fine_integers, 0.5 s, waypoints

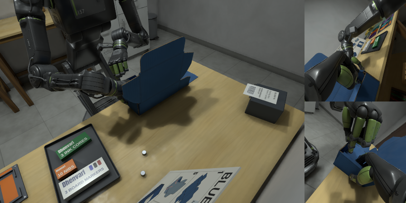R 484 -110 816, -1 14 -99, -6 99 14, 27, tips 16 32 124, 21 75 125, 4 74 124, -12 71 122, -28 72 109. L 426 -104 879, 50 -23 -83, -52 69 -51, 0, tips 21 -43 81, 18 -43 123, 6 -44 74, -10 -41 66, -23 -39 60. Base. Camera 965 -392 1327, -55 47 -70, 68 73 -5
48403,-11042,81603,1006,-31223,-2167,2725,1640,3194,12415,2147,7471,12497,385,7366,12427,-1188,7077,12203,-2755,7165,10921,42633,-10371,87897,-9430,24973,-5768,0,2149,-4262,8079,1809,-4268,12262,612,-4354,7447,-1003,-4067,6596,-2252,-3885,5996,0,0,0

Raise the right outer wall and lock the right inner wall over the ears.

48375,-11041,81618,1037,-31224,-2172,1219,1354,4101,12114,2147,6792,12397,401,7267,12432,-1180,6966,12187,-2768,7226,10920,42847,-10572,87832,-9406,24986,-5774,5,2151,-4363,8079,1809,-4568,12362,603,-4362,7462,-1012,-3997,6673,-2226,-3904,6072,-4,-1,-3
